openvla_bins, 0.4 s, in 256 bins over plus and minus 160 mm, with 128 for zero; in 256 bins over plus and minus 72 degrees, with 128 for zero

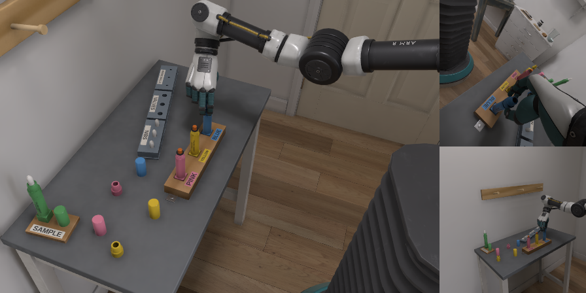R -33 -109 1109, -5 71 70, -11 70 -71, 26, tips 15 26 125, 24 68 125, 6 67 126, -10 40 66, -21 39 59. Base. Camera 833, 5 -70 -71

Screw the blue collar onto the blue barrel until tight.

128 128 128 128 128 128 16 129 135 127 127 124 128 128 123 127 128 128 126 128 128 128 128 128 128
